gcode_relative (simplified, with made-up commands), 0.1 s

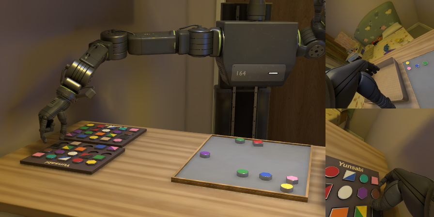R 443 -676 53, -1 -1 -100, 57 -82 0, 23, tips 13 15 105, 13 64 105, 6 36 61, -8 34 54, -18 34 48. L 510 55 373, 0 0 -100, -100 0 0, 81, tips 13 10 103, 18 -89 104, 3 -90 105, -11 -90 102, -24 -88 86. Base. Camera 1631 -427 415, -97 5 -23, 5 100 1

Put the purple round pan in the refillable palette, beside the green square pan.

T1 G91 G1 X1.4 Y16.3 Z0.2 A0.2 B0.0 C4.1 S23.1
T1 M100 (ring) 0.0 -0.1 1.2
